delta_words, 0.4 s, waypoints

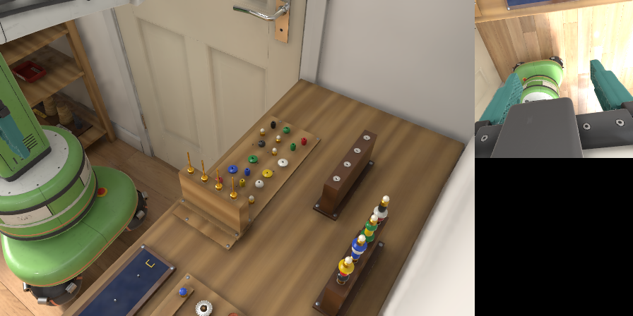R -338 390 331, 0 100 0, -54 0 -84, 94. Base. Camera 688, -2 75 67, 100 3 0

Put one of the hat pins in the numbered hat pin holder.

R right 1 down 1 near 1 B552510500
